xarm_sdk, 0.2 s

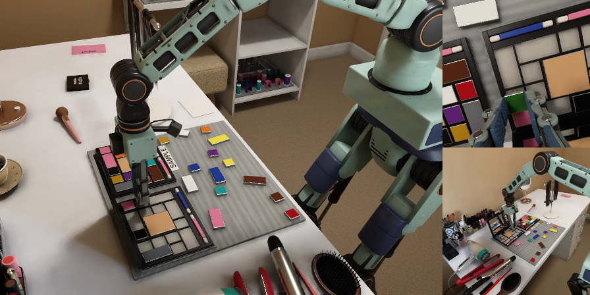R 663 -70 56, -1 -1 -100, -1 100 -1, 26. Base. Camera 832 635 732, -37 -70 -61, -90 43 5
arm.set_servo_cartesian([662.7, -70.2, 55.7, -179.6, -0.5, -179.6])
arm.set_gripper_position(163)
base.move(0.0, 0.0, 0.0)

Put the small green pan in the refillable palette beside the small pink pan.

arm.set_servo_cartesian([662.7, -70.2, 49.7, -179.7, -0.5, -179.6])
arm.set_gripper_position(140)
base.move(-0.2, 0.0, 0.0)
